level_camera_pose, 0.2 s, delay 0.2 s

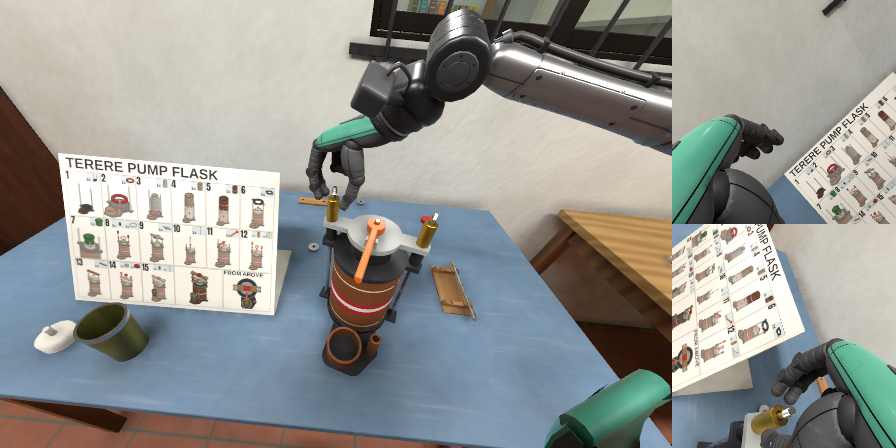R 9 196 305, -4 100 0, -77 -3 64, 30, tips 15 24 124, 24 69 126, 6 69 125, -10 39 63, -21 39 58. L -456 2 105, 10 93 35, -28 36 -89, 96, tips 15 12 123, 21 -106 124, 4 -106 125, -13 -107 122, -28 -104 102. Base. Head -19 27. Camera 473, 5 64 77, 100 -7 0
R502549326496600500423497564030t500500500i500500500m500500500r500500500l500500500 L386500276510593535472536411096t500500500i500500500m500500500r500500500l500500500 B500500500 E500500

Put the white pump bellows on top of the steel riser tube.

R502538326496600500423497564030i500501500r500501502l500500501
